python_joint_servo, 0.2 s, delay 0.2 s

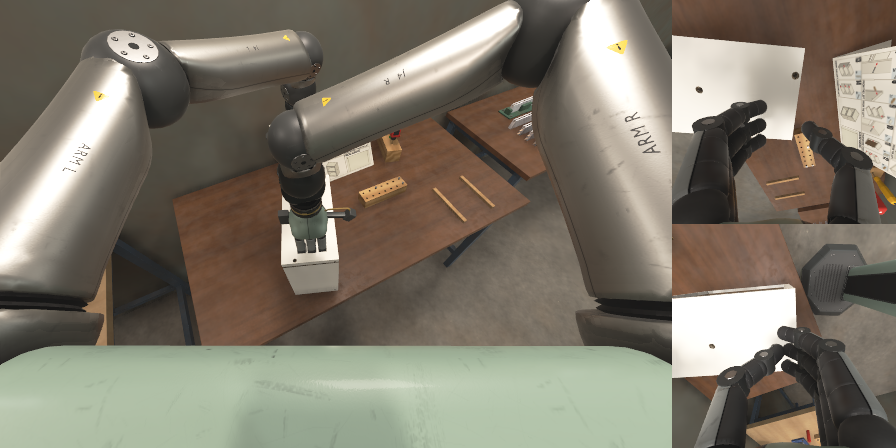R joints 109 0 -112 108 -63 11 11, 405 57 333, 1 1 -100, -99 -10 -1, 0, tips 0 -8 144, 23 2 146, 0 6 147, -23 2 146. L joints 100 4 -118 54 -73 23 -33, 663 85 331, 0 1 -100, 99 11 0, 41, tips 0 30 145, 23 -28 146, 0 -28 146, -23 -28 146. Torso joints 922. Base. Head 0 57. Camera 126 0 855, 54 0 -84, 0 -100 0
right.servo_j([1.905, -0.002, -1.952, 1.879, -1.107, 0.195, 0.193])
right.gripper.move(0.000)
right.move_thumb(0.000, -0.008, 0.144)
right.move_index(0.023, 0.002, 0.146)
right.move_middle(0.000, 0.006, 0.147)
right.move_ring(-0.023, 0.002, 0.146)
left.servo_j([1.740, 0.066, -2.065, 0.937, -1.276, 0.406, -0.570])
left.gripper.move(0.041)
left.move_thumb(0.000, 0.030, 0.145)
left.move_index(0.023, -0.028, 0.146)
left.move_middle(0.000, -0.028, 0.146)
left.move_ring(-0.023, -0.028, 0.146)
torso.move(0.922)
base.move(0.000, 0.000, 0.000)
head.move(0.001, 1.000)

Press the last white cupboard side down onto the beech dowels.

right.servo_j([1.870, -0.016, -1.976, 1.861, -1.094, 0.168, 0.186])
right.move_thumb(0.000, -0.005, 0.143)
right.move_index(0.023, 0.002, 0.145)
right.move_middle(0.000, 0.003, 0.146)
right.move_ring(-0.023, 0.001, 0.146)
left.servo_j([1.709, 0.057, -2.077, 0.912, -1.259, 0.403, -0.577])
left.gripper.move(0.028)
left.move_thumb(0.000, 0.022, 0.145)
left.move_index(0.023, -0.020, 0.146)
left.move_middle(0.000, -0.022, 0.146)
left.move_ring(-0.023, -0.021, 0.146)
